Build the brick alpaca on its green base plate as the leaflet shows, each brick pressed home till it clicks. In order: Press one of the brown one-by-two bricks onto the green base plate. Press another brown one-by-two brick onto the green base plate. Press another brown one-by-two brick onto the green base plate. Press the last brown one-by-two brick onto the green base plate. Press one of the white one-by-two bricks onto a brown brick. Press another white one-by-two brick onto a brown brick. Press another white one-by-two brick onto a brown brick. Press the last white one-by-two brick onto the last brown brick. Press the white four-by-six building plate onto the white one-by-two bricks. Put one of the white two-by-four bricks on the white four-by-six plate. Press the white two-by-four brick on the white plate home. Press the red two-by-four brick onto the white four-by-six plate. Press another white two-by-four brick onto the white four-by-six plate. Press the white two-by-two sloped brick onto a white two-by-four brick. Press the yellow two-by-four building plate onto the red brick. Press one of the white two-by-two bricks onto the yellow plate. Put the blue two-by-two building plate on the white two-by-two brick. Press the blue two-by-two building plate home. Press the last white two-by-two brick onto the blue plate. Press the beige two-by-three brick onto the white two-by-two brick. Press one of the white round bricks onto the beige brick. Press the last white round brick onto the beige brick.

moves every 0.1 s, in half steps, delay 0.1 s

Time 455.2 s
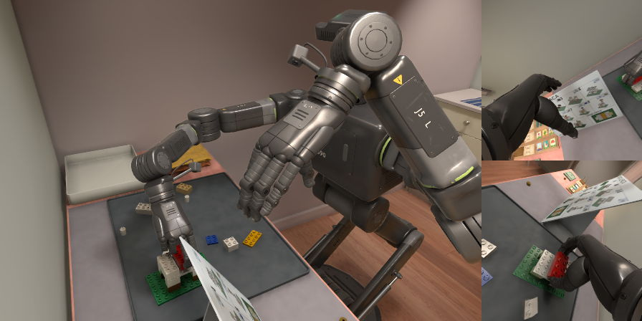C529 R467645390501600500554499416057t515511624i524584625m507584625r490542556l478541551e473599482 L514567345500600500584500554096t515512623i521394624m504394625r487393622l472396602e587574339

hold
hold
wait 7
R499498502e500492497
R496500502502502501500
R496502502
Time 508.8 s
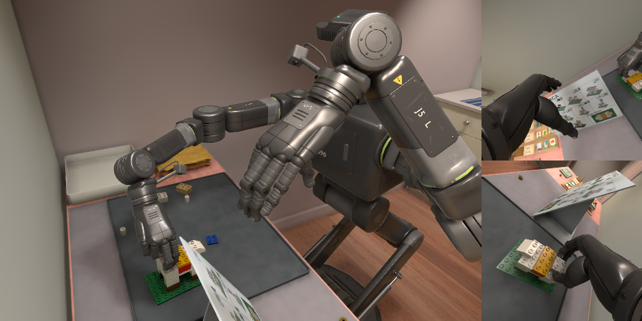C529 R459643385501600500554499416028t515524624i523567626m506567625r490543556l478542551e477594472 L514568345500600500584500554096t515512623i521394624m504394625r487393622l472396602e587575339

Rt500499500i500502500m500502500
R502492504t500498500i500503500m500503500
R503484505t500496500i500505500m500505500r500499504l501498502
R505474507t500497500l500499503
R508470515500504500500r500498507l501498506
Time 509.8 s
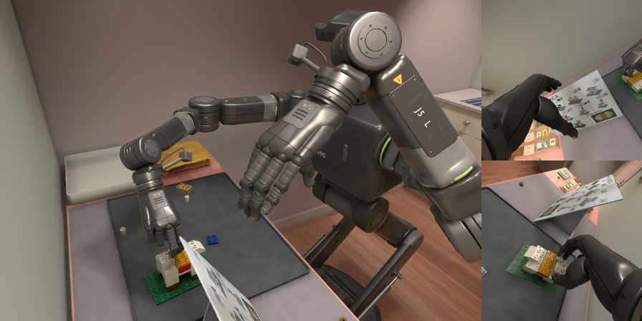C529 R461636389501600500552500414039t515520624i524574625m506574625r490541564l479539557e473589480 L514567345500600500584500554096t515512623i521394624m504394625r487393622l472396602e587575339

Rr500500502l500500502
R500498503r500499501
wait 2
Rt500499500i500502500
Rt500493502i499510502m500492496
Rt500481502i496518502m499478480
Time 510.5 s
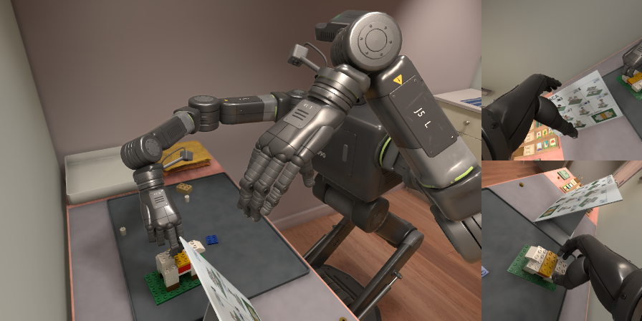C529 R461636390501600500551500414039t515519624i524574625m506574625r490540566l479539560e473589481 L514567345500600500584500554096t515512623i521394624m504394625r487393622l472396602e587575339

Rt500475499i495525499m500471461
Rt500476497i494522497m501479456
Ri495514497m501492471
hold
Rm500500496
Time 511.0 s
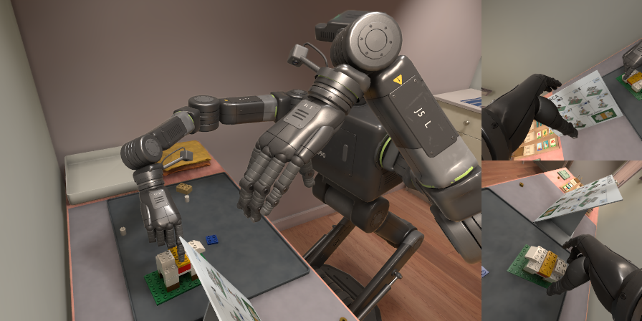C529 R461636390501600500551500414070t515489623i516605624m506544577r490540566l479539560e473589481 L514567345500600500584500554096t515512623i521394624m504394625r487393622l472396602e587575339

hold
R502498504t500502501i499498501
R508496512t500507501i499493501
R514496524500504500500t501511501i500488501
R524494540499506502500t500514501i500487497
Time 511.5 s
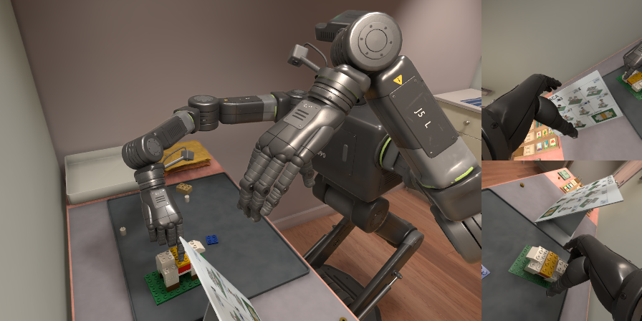C529 R463636391501600500551500414062t515493624i515596626m506543575r490540566l479539560e472589484 L514568344500600500584500554096t515512623i521394624m504394625r487393622l472396602e587575339

R535494555499508502500i500490493
R543496567500510500500i500489485
R548500574500512500500t500501497i501489485e488486589
R551510576500512500500t501504494i501494491e494486591
R551520576500512500500t501509486i501497495e498494587
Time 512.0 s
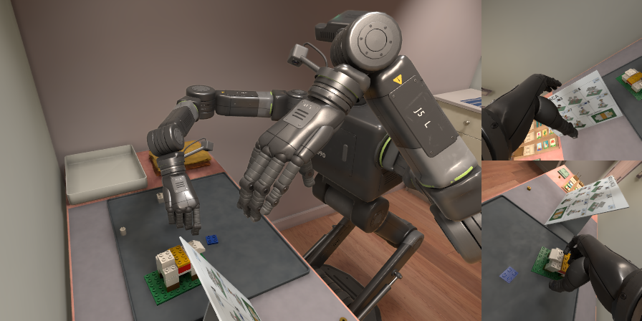C529 R471636405499600500544500410041t515504624i516578610m506543575r490540566l479539560e468587501 L514567345500600500584500554096t515512623i521394624m504394625r487393622l472396602e587575339

R548536571501512498500t501511484e501504577
R541550563501512498500t500509489i500501500e503512565
R531560547498512499500t499503501i500495499m500500499r500500499l500500499e504516548
R525570536500512500500t499497501i500499500r500501500
R516568524501510498500t499498500
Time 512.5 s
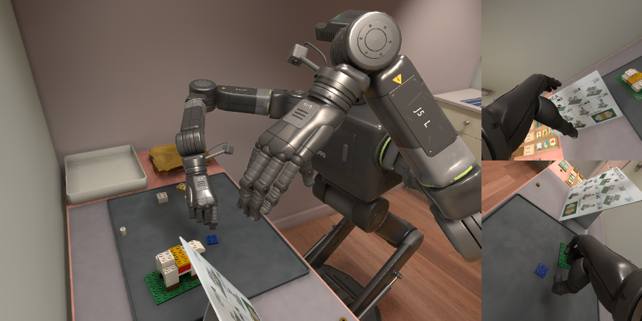C529 R481649421500600500533500405028t515516612i516574607m506544574r490540565l479539559e468588520 L514567345500600500584500554096t515512623i521394624m504394625r487393622l472396602e587575339

R510558513500508500500t500506496i500495499m500500498r500500499l500500499
R503544505500506500500t500500497i500501500m500500501r500500501l500500501
R502530501t500499499i500501500m500500501
R502514501t501500498r500500501
R502504501
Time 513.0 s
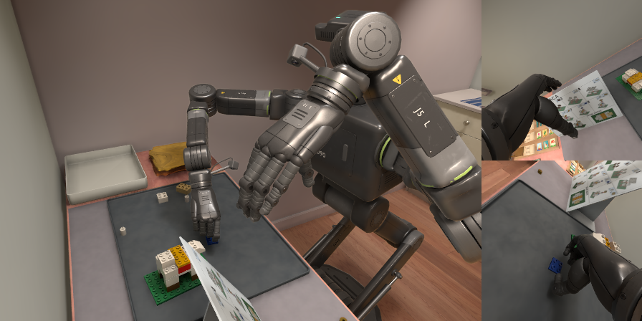C529 R482660423500600500529500404028t515516608i516575607m506543574r490540566l478539560e468593521 L514567345500600500584500554096t515512623i521394624m504394625r487393622l472396602e587575339

Rt501502498i500501500
hold
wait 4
R502510501
R500524500500502500500
R500530500
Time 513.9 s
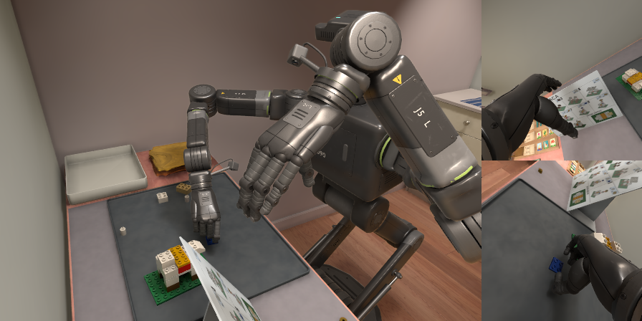C529 R482661423500600500529500404027t516518606i516576607m506543574r490540566l478539560e468593521 L514567345500600500584500554096t515512623i521394624m504394625r487393622l472396602e587575339

R502526501e499508492
R502518501
R502510501
R502504501
hold
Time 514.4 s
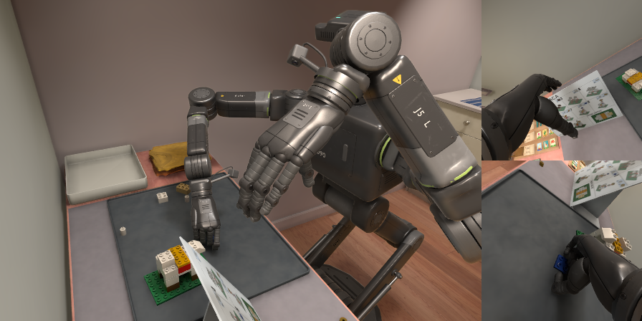C529 R482667423500600500528500404027t516518606i516576607m506543574r490540566l478539560e468595520 L514567345500600500584500554096t515512623i521394624m504394625r487393622l472396602e587575339

hold
Rt500504500i500496501
hold
Ri500496501
Rt501502500i501495500
Rt501502500i501495500
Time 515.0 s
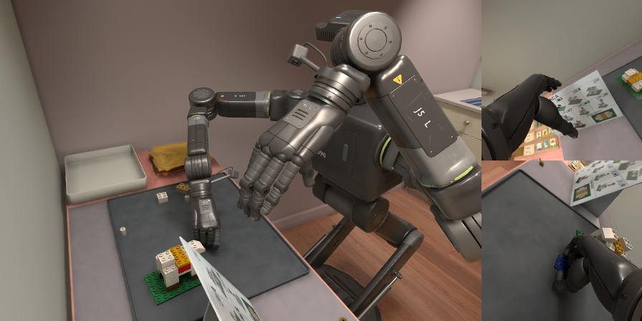C529 R482667423500600500528500404020t516522606i517571607m506543574r490540566l478539560e468596520 L514567345500600500584500554096t515512623i521394624m504394625r487393622l472396602e587575339

Ri500495500
Rt500503500i500496500
Rt500502500i500500501
Rt500502499i501498499m500500499r500500499l501500499
Rt500506498i501494498m500500497r500500497l501500497
Rt500509497i501491496
Rm500500497r500500497
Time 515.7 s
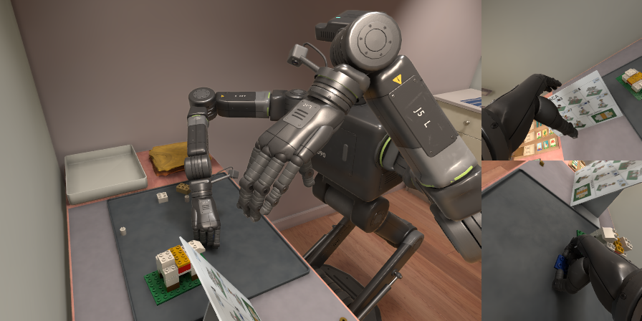C529 R482667423500600500528500404016t517525606i518567607m506544573r490540565l479539559e468596520 L514567345500600500584500554096t515512623i521394624m504394625r487393622l472396602e587575339

Rt501509497i502489496m500500497r500500497l501500497
Rm500500497r500500497
Rt501509497m500500497r500500497
Rm500500497r500500497l500500498
hold
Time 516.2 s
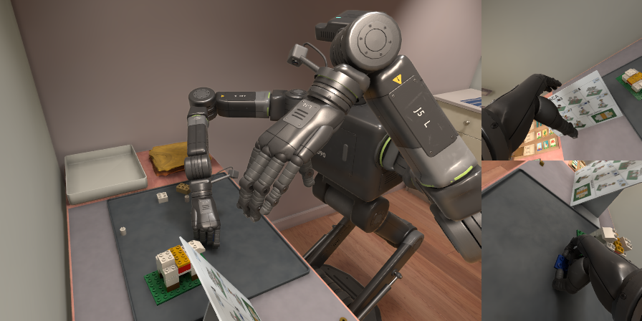C529 R482667423500600500528500404015t517525606i518567607m506544568r490540560l480539555e468596520 L514567345500600500584500554096t515512623i521394624m504394625r487393622l472396602e587575339

Rm500500497r500501497l500501498
R502496501
R502490501m500500497l500501499
R500478500500508500500
R500464497500516500500m500501498r499501499l500501499
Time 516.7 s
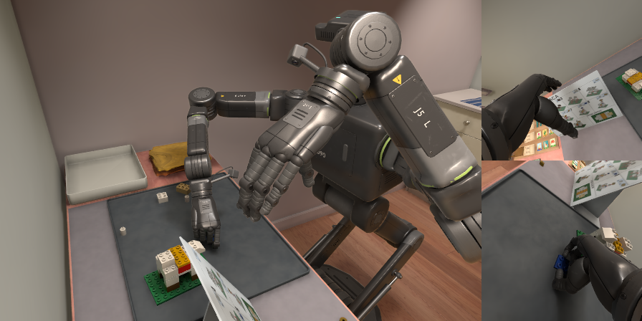C529 R482666423500600500527500404015t518525607i518567607m506544564r491541557l479540552e468595520 L514568345500600500584500554096t515512623i521394624m504394625r487393622l472396602e587575339

R496450492500528500500
R493440486498534499500
R487436478498540499500r500501499l500501499
R483438473500540500500e500458479
R479442466500540500500
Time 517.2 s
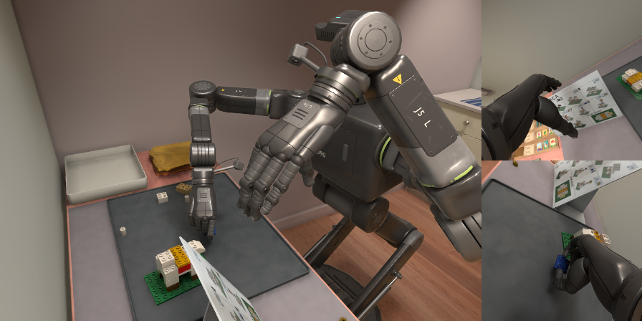C529 R480655420501600500505500400016t518525607i518567607m506545563r490542556l478541551e468589520 L514567345500600500584500554096t515512623i521394624m504394625r487393622l472396602e587575339

R477446462500540500500
R474452460500542500500
R472456456500542500500
R469460453498542499500
R469462450498540499500
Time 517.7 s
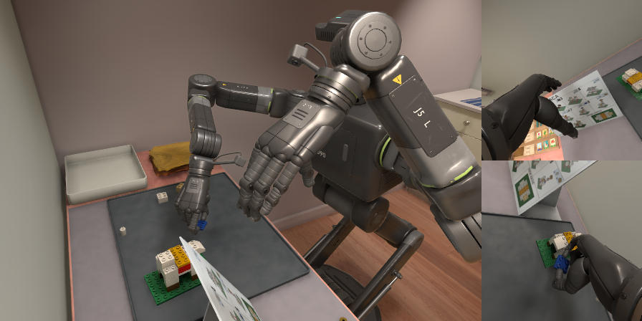C529 R473642409501600500467500406016t518525607i518567607m506545563r490542556l478542551e469580508 L514567345500600500584500554096t515512623i521394624m504394625r487393622l472396602e587575339

R466468451498540499500
R467474449500540500500e510478432
R464478446500540500500
R465482445500540500500
R464494446500540500500
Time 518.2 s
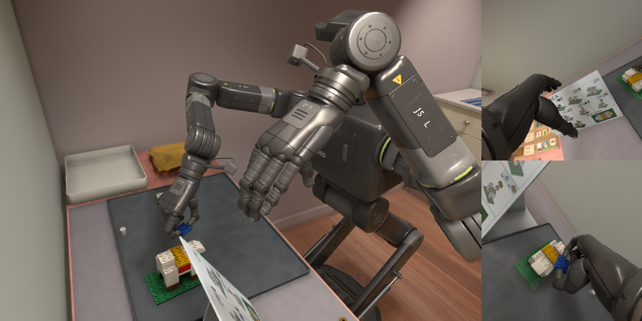C529 R466635397502600499439501421016t518525607i518567607m506545563r490542556l478542551e471576496 L514568345500600500584500554096t515512623i521394624m504394625r487393622l472396602e587575339

R466504448499540502500
R472520461499536502500
R484530476497528500500
R492528491499516502500
R498518499
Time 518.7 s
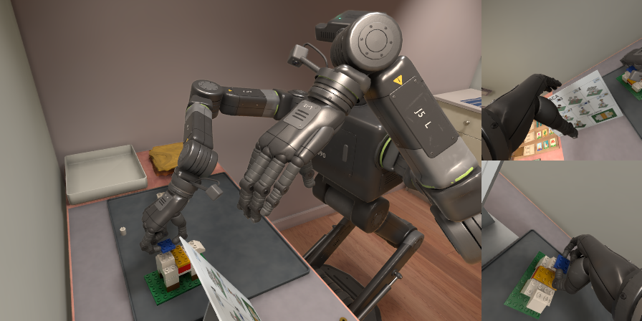C529 R459639385502600498417501445016t518525607i518567607m506545563r490542556l478542551e475579479 L514568344500600500584500554096t515512623i521394624m504394625r487393622l472396602e587575339

R500508503499502502500
hold
R500500503
hold
hold
hold
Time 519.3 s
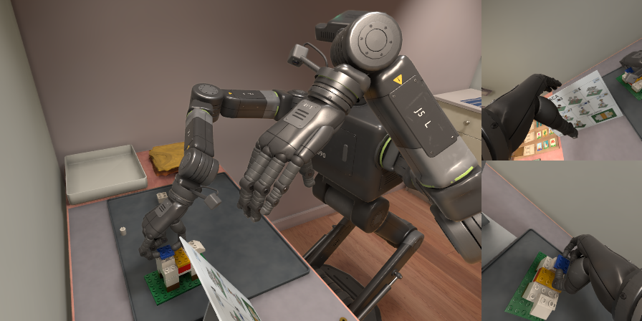C529 R458641385502600498416500446016t518525607i518567607m506545563r490542556l478542551e475580479 L514568345500600500584500554096t515512623i521394624m504394625r487393622l472396602e587575339

hold
R500500503500498497500
R499502504499498494500
R498506506499498494500e500498500
R499508504e500502500
R500508503e501504496
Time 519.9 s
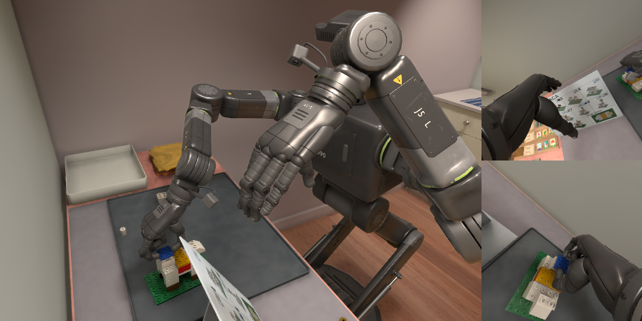C529 R458642385505600498417502445016t518525607i518567607m506545563r490542556l478542551e475580479 L514567345500600500584500554096t515512623i521394624m504394625r487393622l472396602e587575339

R503508503
R500506503
R500506503
R500510503
R500512503
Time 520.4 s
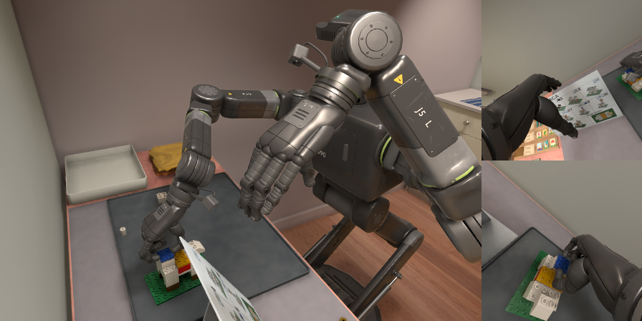C529 R458644385504600497417502445016t518525607i518567607m506545563r490542556l478542551e475581479 L515567345500600500584500554096t515512623i521394624m504394625r487393622l472396602e587574339

hold
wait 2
R500502503t500507497i501492498r500501500
R500498503t500503499i500497499r500501500
Rt500499500i500501500r500499500
Rt500498500r500499500
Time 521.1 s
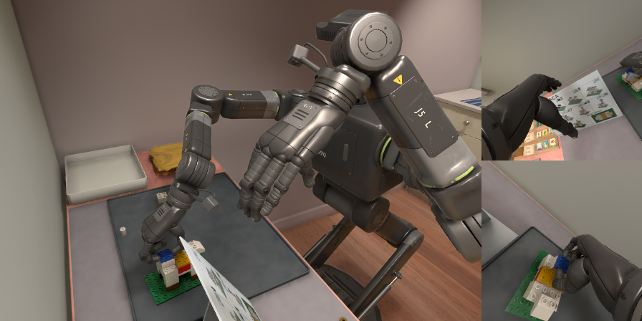C529 R458644385505600497417502445016t518525607i518567607m506545563r490543556l478542551e475582479 L514568344500600500584500554096t515512623i521394624m504394625r487393622l472396602e587575339

R502498504t500497500i500502500
Rt500497500i500503500
Rt499496500i499505500m500500502r500500501l500499501
Ri499505500m500499506r500498503
Ri499503500r500499506l500499504
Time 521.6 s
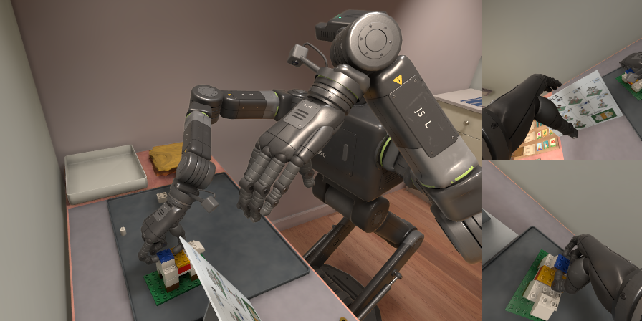C529 R458645385505600498417502445023t517520607i517572607m506545563r490542556l478541551e475581479 L514567345500600500584500554096t515512623i521394624m504394625r487393622l472396602e587574339

Rm500500506r500499504l500499503
Rm500500506r500500503l501498506
R499490502t500501500m500500505r500500502l501499504
R499476502l501499504
R491464495m500500502r500500502
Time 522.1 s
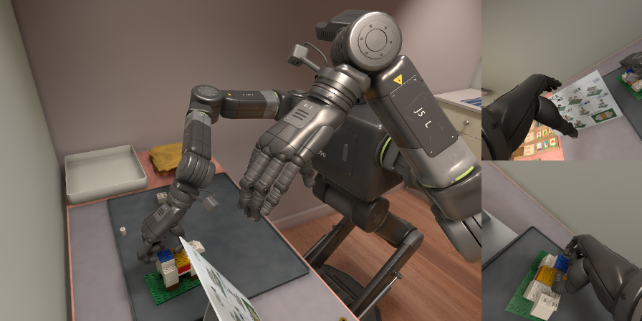C529 R458644385505600498417503445024t517519607i517574607m506544573r490540562l479539557e475581479 L514567345500600500584500554096t515512623i521394624m504394625r487393622l472396602e587574339

R476458488r500500502l500500502
R469462482r500500502
R472470484r500500502
R484482492
R494490498
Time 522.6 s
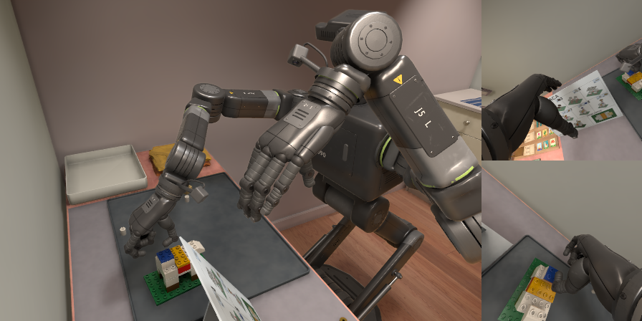C529 R452635381505600498417503445023t517520607i517574607m506544574r490540565l479539560e477579476 L514568344500600500584500554096t515512623i521394624m504394625r487393622l472396602e587574339

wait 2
R500498503
hold
Rt500498504i500504506m500500504
Rt501490513i501513515m499502521
Rt502479517i503524517m498522542
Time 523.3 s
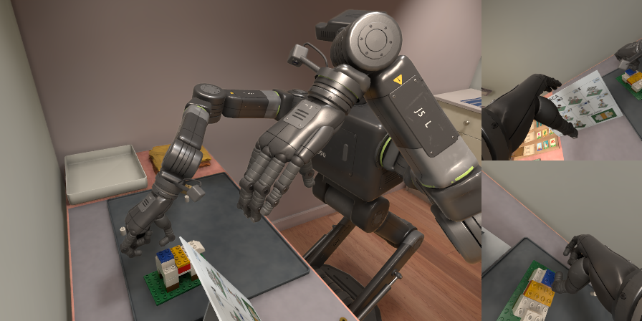C529 R452635381505600498417502445024t517520607i516575609m506544575r490540566l479539560e477579475 L514567345500600500584500554096t515512623i521394624m504394625r487393622l472396602e587574339

Rt497472512i505525510m500555545
Rt500478504i505514503m501554529
Rt498489499i505504500m502542509
Rt499495499i503503499m501519500
hold
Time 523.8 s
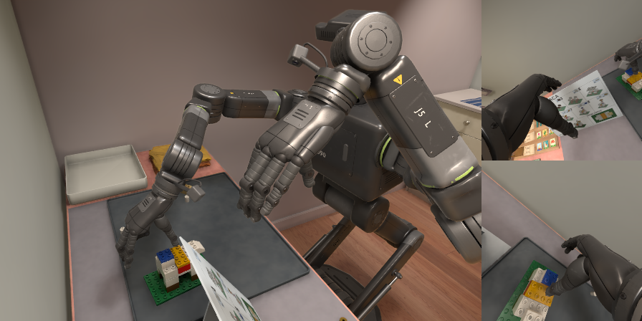C529 R452635381505600498417502445095t517490624i522603625m506598626r490540566l479539560e477579475 L514567345500600500584500554096t515512623i521394624m504394625r487393622l472396602e587574339

hold
hold
hold
R491490498501500506500t500505501i500495501m500495500
R481484492499500510500
R475494487498500514500i500496501m500495500
